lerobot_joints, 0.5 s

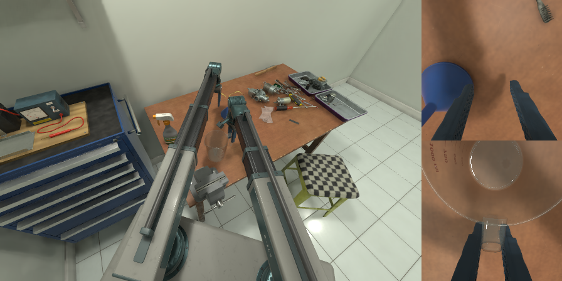R joints -24 74 139 0 -89 69, 616 74 836, 1 0 -100, 72 70 0, 22. L joints 5 192 233 0 -90 -5, 875 241 835, 0 0 -100, 0 100 0, 50. Torso joints 586. Camera 36 22 1530, 60 17 -78, 28 -96 0
{"right_j1.pos": -23.5, "right_j2.pos": 74.0, "right_j3.pos": 138.7, "right_j4.pos": -0.5, "right_j5.pos": -89.5, "right_j6.pos": 69.4, "right_grip.pos": 27, "left_j1.pos": 4.8, "left_j2.pos": 191.7, "left_j3.pos": 233.1, "left_j4.pos": -0.1, "left_j5.pos": -89.7, "left_j6.pos": -4.8, "left_grip.pos": 63, "t1.pos": 585.6}

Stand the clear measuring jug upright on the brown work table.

{"right_j1.pos": -23.4, "right_j2.pos": 73.3, "right_j3.pos": 138.0, "right_j4.pos": -0.2, "right_j5.pos": -89.4, "right_j6.pos": 69.3, "right_grip.pos": 0, "left_j1.pos": 4.9, "left_j2.pos": 191.7, "left_j3.pos": 233.1, "left_j4.pos": -0.1, "left_j5.pos": -89.7, "left_j6.pos": -4.9, "left_grip.pos": 63, "t1.pos": 634.6}
